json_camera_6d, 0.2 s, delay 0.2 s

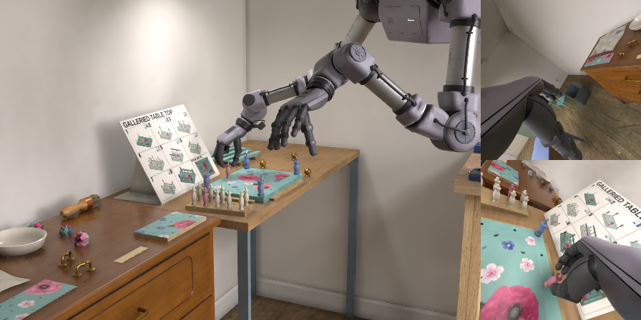R -44 13 2253, -5 97 23, -92 5 -39, 25, tips 15 27 124, 22 67 126, 5 67 126, -11 40 64, -27 38 57. L 118 -28 1369, -3 99 -13, 77 11 62, 96, tips 15 12 123, 26 -105 124, 5 -106 125, -16 -106 122, -40 -102 103. Base. Camera 604, -1 -97 -23
{"right": {"position": [-0.044, 0.013, 2.253], "rotation": [0.392, 0.227, -0.892, -0.919, 0.048, -0.392], "gripper": 0.025, "thumb": [0.015, 0.027, 0.124], "index": [0.022, 0.067, 0.126], "middle": [0.005, 0.067, 0.126], "ring": [-0.011, 0.040, 0.064], "little": [-0.027, 0.038, 0.057]}, "left": {"position": [0.118, -0.028, 1.369], "rotation": [-0.633, 0.079, 0.770, 0.773, 0.109, 0.624], "gripper": 0.096, "thumb": [0.015, 0.012, 0.123], "index": [0.026, -0.105, 0.124], "middle": [0.005, -0.106, 0.125], "ring": [-0.016, -0.106, 0.122], "little": [-0.040, -0.102, 0.103]}, "base": [0.000, 0.000, 0.000]}

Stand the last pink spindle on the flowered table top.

{"right": {"position": [-0.056, -0.013, 2.194], "rotation": [0.434, 0.219, -0.874, -0.900, 0.070, -0.429], "gripper": 0.025, "thumb": [0.015, 0.027, 0.124], "index": [0.023, 0.067, 0.126], "middle": [0.005, 0.067, 0.126], "ring": [-0.011, 0.041, 0.065], "little": [-0.027, 0.037, 0.060]}, "left": {"position": [0.118, -0.027, 1.369], "rotation": [-0.633, 0.079, 0.770, 0.773, 0.109, 0.624], "gripper": 0.096, "thumb": [0.015, 0.012, 0.123], "index": [0.026, -0.105, 0.124], "middle": [0.005, -0.106, 0.125], "ring": [-0.016, -0.106, 0.122], "little": [-0.040, -0.102, 0.103]}, "base": [0.000, 0.000, 0.000]}
